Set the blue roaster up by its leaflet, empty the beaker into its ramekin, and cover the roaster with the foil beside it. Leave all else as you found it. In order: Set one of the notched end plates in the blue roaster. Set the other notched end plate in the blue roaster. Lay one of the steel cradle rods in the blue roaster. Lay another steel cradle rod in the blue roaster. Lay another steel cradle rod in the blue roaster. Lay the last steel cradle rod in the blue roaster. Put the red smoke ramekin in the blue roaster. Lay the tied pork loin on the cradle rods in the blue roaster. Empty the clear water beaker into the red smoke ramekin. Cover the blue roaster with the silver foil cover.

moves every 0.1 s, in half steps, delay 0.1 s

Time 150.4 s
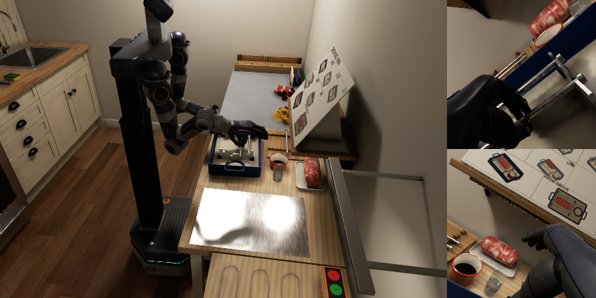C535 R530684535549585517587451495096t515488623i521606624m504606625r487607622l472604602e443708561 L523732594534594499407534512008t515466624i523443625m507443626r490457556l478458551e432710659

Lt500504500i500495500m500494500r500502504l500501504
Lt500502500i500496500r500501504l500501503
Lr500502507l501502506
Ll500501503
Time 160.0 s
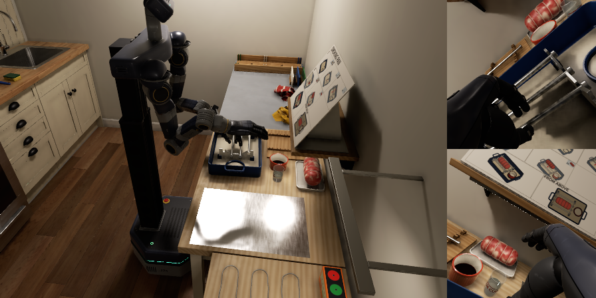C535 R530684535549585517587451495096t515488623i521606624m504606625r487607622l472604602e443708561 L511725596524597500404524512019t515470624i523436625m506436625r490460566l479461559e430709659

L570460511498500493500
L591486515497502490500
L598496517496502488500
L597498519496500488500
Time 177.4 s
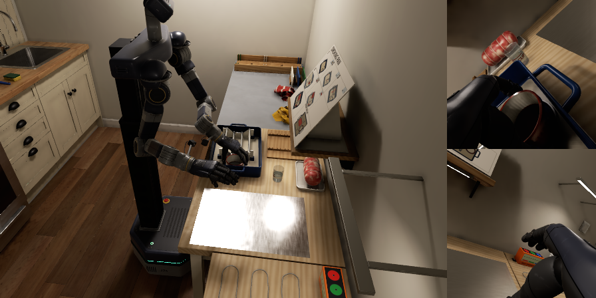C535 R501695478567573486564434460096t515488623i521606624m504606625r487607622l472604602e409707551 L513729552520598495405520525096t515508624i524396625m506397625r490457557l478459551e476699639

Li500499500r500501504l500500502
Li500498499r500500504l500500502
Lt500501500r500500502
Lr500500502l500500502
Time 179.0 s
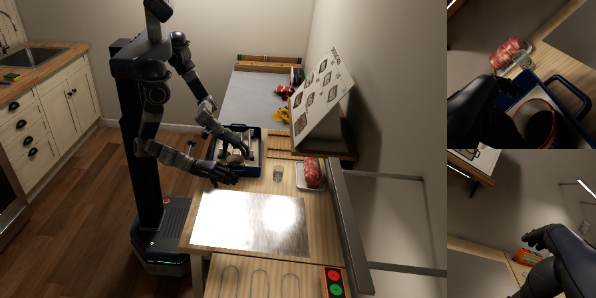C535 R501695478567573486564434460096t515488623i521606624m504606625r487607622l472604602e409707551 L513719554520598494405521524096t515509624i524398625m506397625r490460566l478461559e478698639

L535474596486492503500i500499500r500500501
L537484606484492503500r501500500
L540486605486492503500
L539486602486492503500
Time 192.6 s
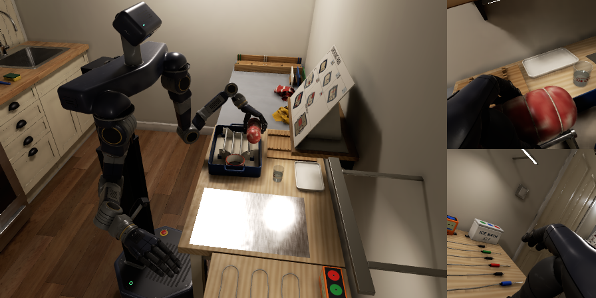C535 R461695388561573469552434445096t515488623i521606624m504606625r487607622l472604602e389707482 L535706588505590457401510510068t515498625i520415626m504415625r487417621l472397603e454709585

L423526535
L451538522
L478540509
L493526502
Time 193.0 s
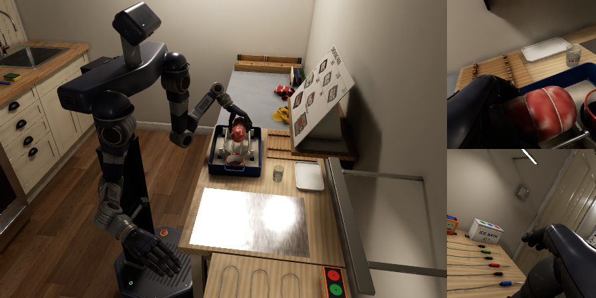C535 R461695388561573469552434445096t515488623i521606624m504606625r487607622l472604602e389707482 L519712594504590457401510511068t515498625i520415626m504415625r487417621l472397603e447710576

hold
hold
hold
L497510501
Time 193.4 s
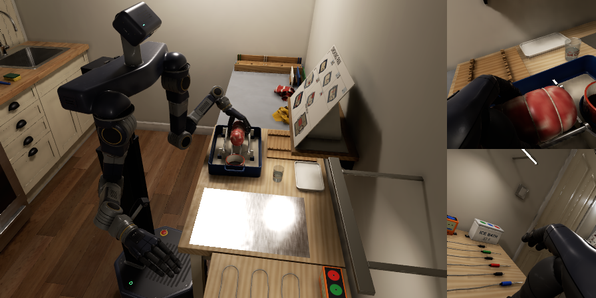C535 R461695388561573469552434445096t515488623i521606624m504606625r487607622l472604602e390707482 L519716595504590457401510511068t515498625i520415626m504415625r487417621l472397603e446710574

L498526499
L498528499
L496526500t501479500i501512499m501506499r500504500
L493514502t500493501i500504500m500502500r500501500
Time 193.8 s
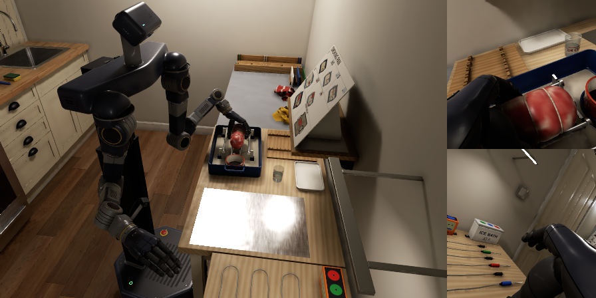C535 R461695388561573469552434445096t515488623i521606624m504606625r487607622l472604602e389707482 L519721594504590457401509511068t515498625i520415626m504415625r487417621l472397603e444710572

L491500501t500501500i500499500m500499500r500499500
Lt499502500i499498500m500498500r500498500
Lt500502500i500497500m500497500r500497500
L496498500t500503500i500497500m500496500r500496500
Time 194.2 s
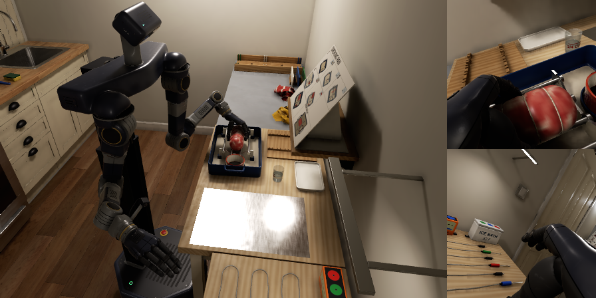C535 R461695388561573469552434445096t515488623i521606624m504606625r487607622l472604602e389707482 L518723595504590457401510511073t515501625i520412626m503413625r487415621l472397603e444710570

Lt500506500i501490500m500488500r500486500l500499500
Lt500504500i501489500m500490500r501486500
Lt500499500i501494500m500495500r500492500
Lr500498500l500501500
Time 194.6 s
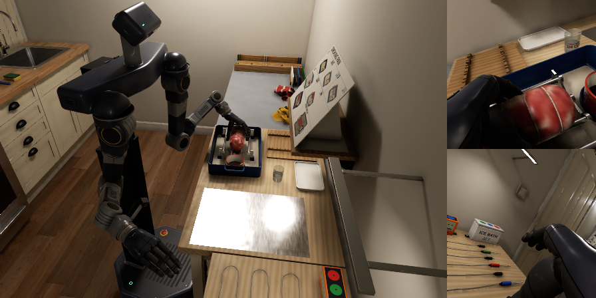C535 R461695388561573469551434445096t515488623i521606624m504606625r487607622l472604602e389707482 L518723595504590457401510511088t515505625i521402626m503402626r487403622l472397603e444710570

L498502499t500495501i500504501m501502500
Lt500495501i500504500l500501501
Li500504500m500502500l499502501
Lr500504499l499501501
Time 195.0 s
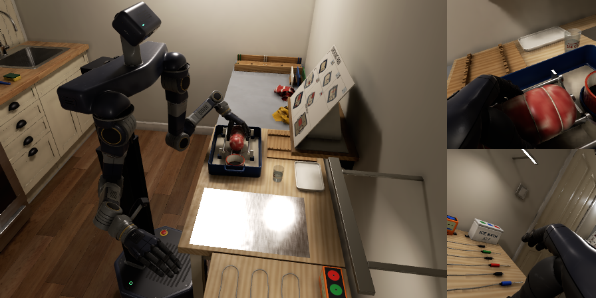C535 R461695388561573469551434445096t515488623i521606624m504606625r487607622l472604602e389707482 L518723595504590457401510512083t515502625i521404626m504403626r488403622l473399604e444710570

Lt500497500i500501500m500502500r500505499l500499499
R508502512503500499500t500508501i500492501m500492500r500492500l500494503 L500488500t500498500i500499500m500501500r500503500
R522504532506498500500t500512501i500488501m500488500r500488500l500491505 L499466502t500502500i500496500m500497500r500496501
R535508554511496500500t500512501i500487500m500488500r500488500 L498442506t500507499i500493500m500493500r500492500
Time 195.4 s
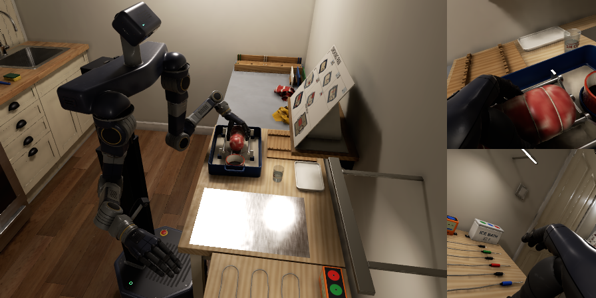C535 R462696389561573470551434445096t515490624i521603625m504604625r488604622l472603603e389706482 L518722594503590457401509512080t515501625i521406626m504405626r488407621l473400605e444710571

R546512571515494499500t500504501i500499500m500499500r500494500l501495502 L500422513t500508498i500493499m500492499r500491500l499496498
R553514582518494498500t500518501i500492501m500495500r500495500l501495502 L506424517501496492500l499496498
R557514583520494499500t500502500i500498500m500499500 L517442517505490481500m500498500r500497500
R557514583519494501500t501515500i500490500m500495500l500498501 L525462514508486473500t500501500
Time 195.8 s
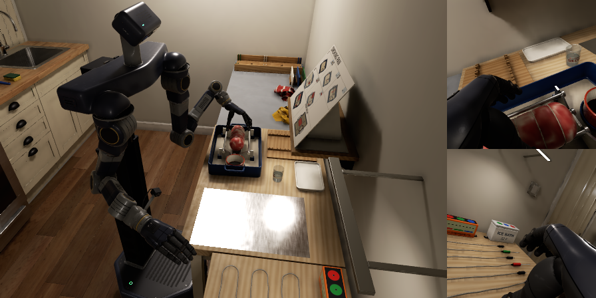C535 R472699404562576480553440440074t515504625i521592626m504595625r488592622l473594607e381703486 L518707597506590458401512510096t515508624i521397625m504397625r488397622l473399604e449710578

R557514581517494500500t500495499i500501499 L526474510509486471500
R557514581518494498500t500507499i500496500m500496500 L528478510509486469500
R557514583520494499500t499492499i500504500m500499500 L529480515509486469500
R557514583520494499500 L531484520509484471500
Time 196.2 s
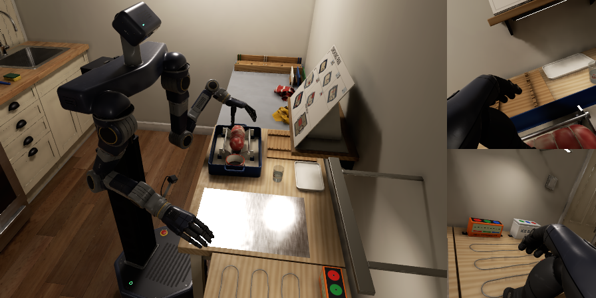C535 R485702423563577493556449435063t515510625i521587625m504590625r488590622l473592608e380702488 L526700600530589466405532502096t515509624i521397625m504396625r488397622l473398604e446710575

R557516583518494498500i500503500 L533486525509484471500
R559516582517494500500 L533490525509486469500
R557516581519494501500 L533492525509486469500
R557516581520494499500 L531494520507488475500
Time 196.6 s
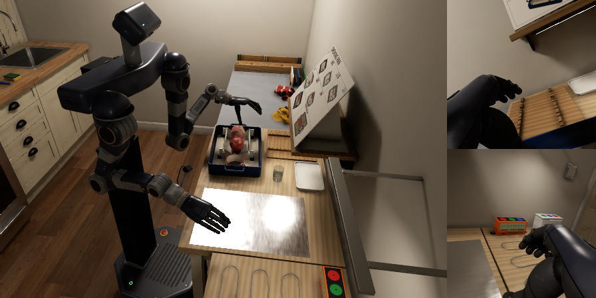C535 R498706442563577506558458430070t514504624i521589626m504589625r488590622l472592608e383704488 L534697605553582476415553494096t515509624i521397625m504396625r488396622l473398604e443710569

R557516583520494499500 L524494515505490481500
R557514583518494498500 L514498509503494486500
R555514582518494498500
R555516582520494499500
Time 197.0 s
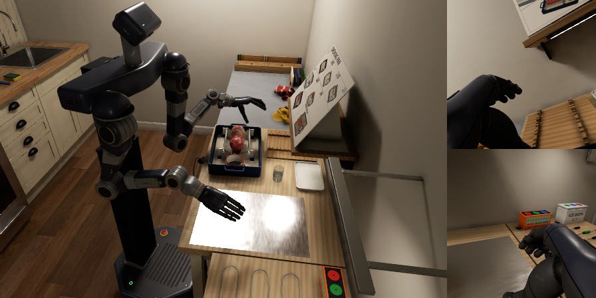C535 R511709460563575520561468428070t514504624i521589626m504589625r488590622l472592608e390706484 L540696609566574484425565491096t515509624i521397625m504396625r488396622l473398604e441709567

R555516580519494501500 L498498499
R557516581519494501500
R557516583518494498500
R555514582518494498500
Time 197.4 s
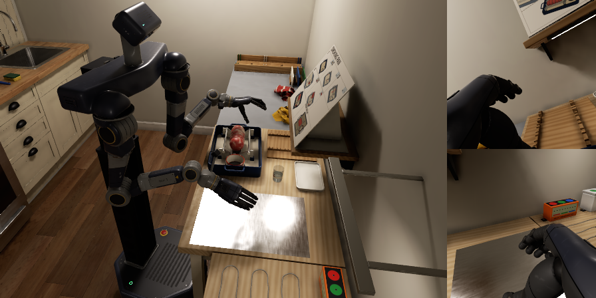C535 R524713479562571533564478427070t514504624i521589626m504589625r488590622l473592608e401709477 L540696609566573484425566491096t515509624i521397625m504396625r488396622l473398604e441709567

R555514580520494499500
R555516580520494499500
R555516580518496498500
R555516580518496498500
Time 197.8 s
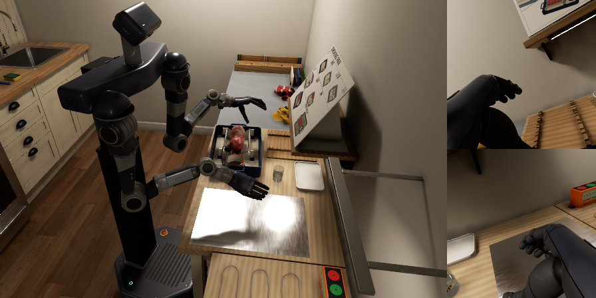C535 R537716498561565546568488427070t514504624i521589626m504589625r488590622l472592608e415710471 L540696609566573484425566491096t515509624i521397625m504396625r488396622l473398604e441709567

R555514582520494499500
R548512571517494500500
R537510554513496500500
R522504532509498499500
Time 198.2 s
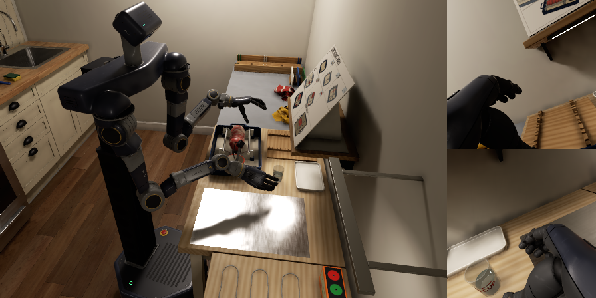C535 R549720516559558556570497429070t514504624i521589626m504589625r488590622l473592608e432707471 L541696609566573484425566491096t515509624i521397625m504396625r488396622l473398604e441709567

R507500511
hold
R496498499 L496498499
hold
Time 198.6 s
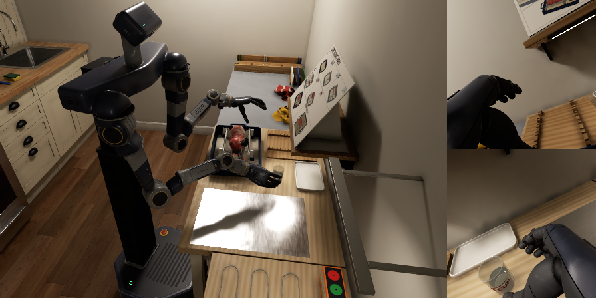C535 R552721521559556559571500429070t514504624i521589626m504589625r488590622l473592608e436706472 L540696609566573484425566491096t515509624i521397625m504396625r488396622l473398604e441709567

hold
hold
R497498497
R496498494
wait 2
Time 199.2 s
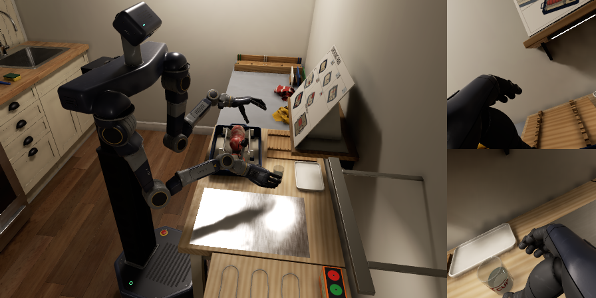C535 R552721520558556559571500430070t514504624i521589626m504589625r488590622l473592608e435706471 L540696609566573484425566491096t515509624i521397625m504396625r488396622l473398604e441709567

hold
R512508515
R526516529
R534520536
R535522539
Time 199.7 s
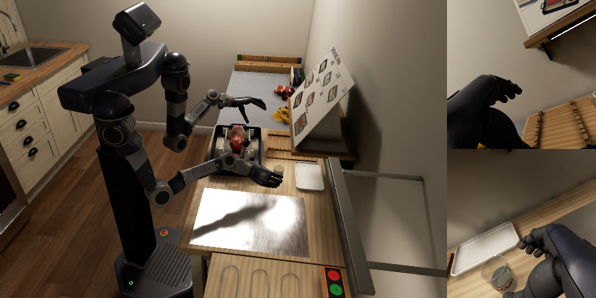C535 R555722524558556559571500430070t514504624i521589626m504589625r488590622l472592608e439704473 L540696609566573484425566491096t515509624i521397625m504396625r488396622l473398604e441709567

R532520535
R526516529
R513508516
hold
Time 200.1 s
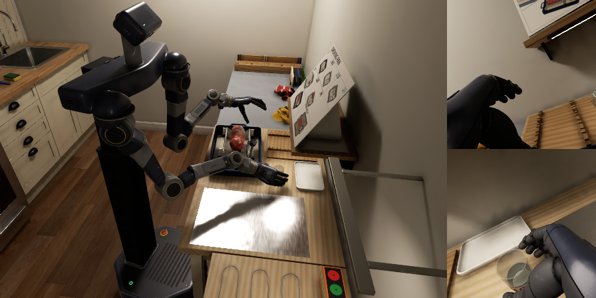C535 R563727531559556559571500430070t514504624i521589626m504589625r488590622l472592608e448700477 L541696610566573484425566491096t515509624i521397625m504396625r488396622l473398604e441709567

hold
Rt501504500i500497500m500496500r500496500l500496501
Rt501505500i500496500m500495500r500495500l500495501
Ri500496500m500495500r500495500l500495500
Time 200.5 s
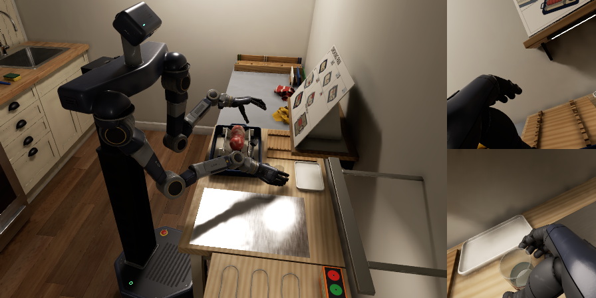C535 R563728532559556559571500429066t515506624i521588626m504587625r488588622l473589609e448700478 L540696609566573484425566491096t515509624i521397625m504396625r488396622l473398604e441709567

Rt500504500i500496500m500495500r500495500l500496500
Rt500504500i500496500m500495500r500495500l500496500
Rt500504500i500496500m500495500r500495500l500495500
Rt500504500i500495500m500495500r500495500l500496500
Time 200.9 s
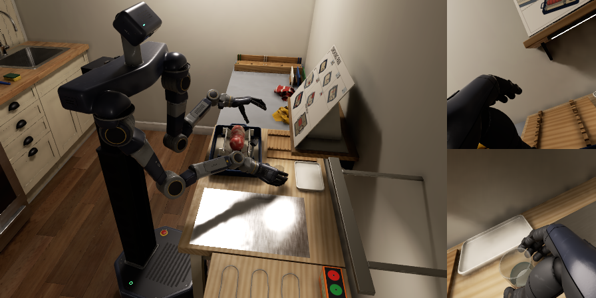C535 R563728532559556559571500429055t515511624i521582626m504581625r488582622l473583609e448700478 L540696610566573484425566491096t515509624i521397625m504396625r488396622l473398604e441709567

Rt500504500i500495500m500495500r500495500l500496500
Rt500504500i500495500m500495500r500495500l500495500
Rt500504500i500494500m500495500r500495500
Rt500499500i500494500m500495500r500495500l500496500
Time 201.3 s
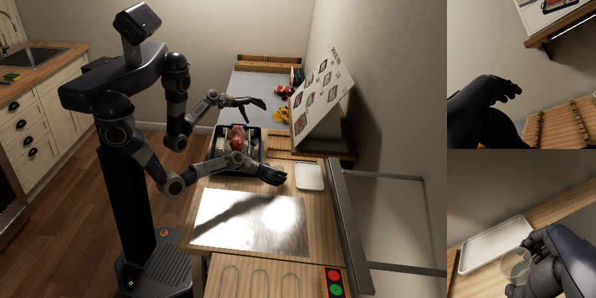C535 R563728532559556559571500430045t515515624i521576626m504575626r488575622l473576609e448700478 L540696610566573484425566491096t515509624i521397625m504396625r488396622l473398604e441709567

Rt500499500i500494500m500500499r500495500l500495500
Ri500494500r500495500
Rt500504500i500499500m500498500r500495500l500495500
Rt500509499i500498499m500496500
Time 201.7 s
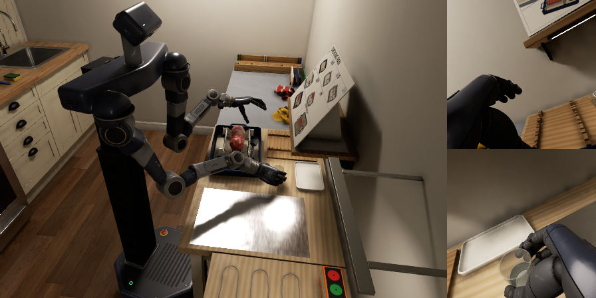C535 R563728532559556559571500429044t515513625i521570626m504574625r488569622l472571609e448700478 L540696609566573484425566491096t515509624i521397625m504396625r488396622l473398604e441709567

Rt501514498i500496498r500499500
Rt500514498i500494498m500497499r500498499
Ri500494499
Rm500496499
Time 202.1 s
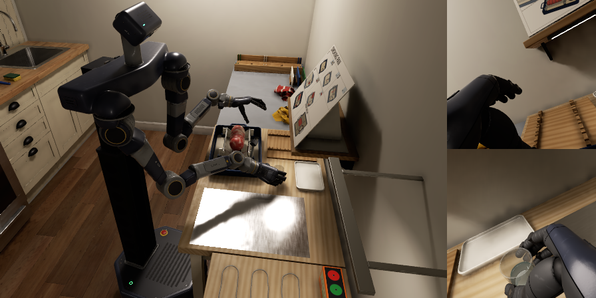C535 R563728532559556559571500429041t516516624i521571625m504572625r487569622l472568609e448700478 L540696610566573484425566491096t515509624i521397625m504396625r488396622l473398604e441709567

hold
hold
R496474499
R491448501498498499500
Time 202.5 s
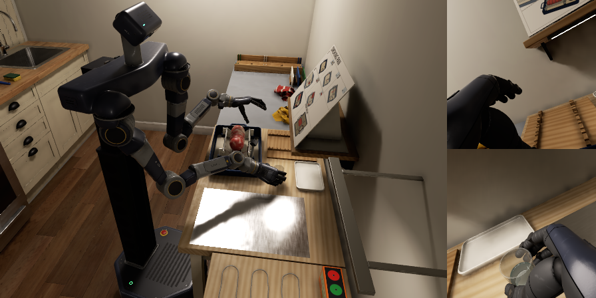C535 R563727532558556559571500429041t516515624i521571625m504572625r487569622l472568609e448700478 L540696610566573484425566491096t515509624i521397625m504396625r488396622l473398604e441709567

R476434508494488500500
R456434514492476499500
R444436520490468498500
R435442521487464500500
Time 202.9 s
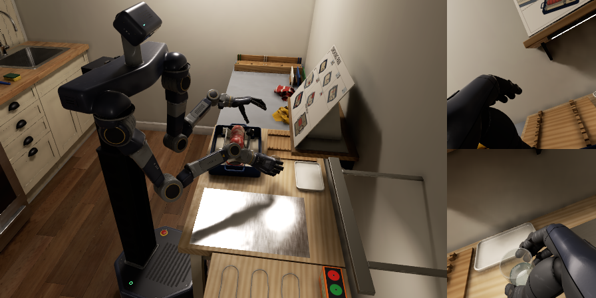C535 R556714534551559563579496439041t516516624i521571625m504572625r487569622l472568609e446701475 L540696610566573484425566491096t515509624i521397625m504396625r488396622l473398604e441709567

R423454518485464499500e476510468
R415470515486464497500
R416486514488466498500
R420496513487468500500
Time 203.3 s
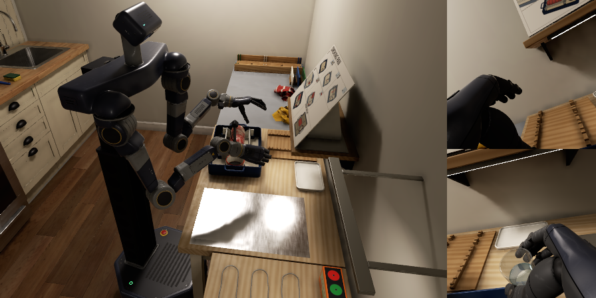C535 R539705539534565568592490463041t516516624i521571625m504572625r487569622l472568609e440704469 L540696609566573484425566491096t515509624i521397625m504396625r488396622l473398604e441709567

R427506513487468500500t498512499
R432510515490470498500
R442508513492476499500
R456506509494480500500
